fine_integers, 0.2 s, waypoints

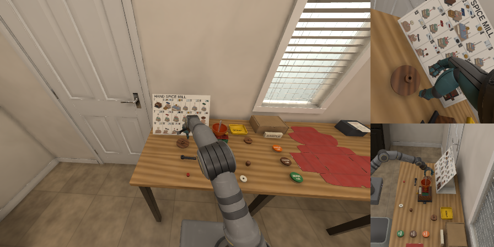R 620 194 91, 2 -7 -100, 94 33 -1, 52, tips 12 7 105, 20 71 105, 5 72 105. Base. Camera 26 165 662, 78 5 -63, 6 -100 0
61981,19436,9085,17825,25163,-719,5175,1230,721,10481,2030,7141,10511,539,7170,10546,0,0,0

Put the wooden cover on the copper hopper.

62036,20853,5099,19131,24904,-27,5175,1234,700,10479,2027,7161,10511,535,7190,10549,-3,-11,-1
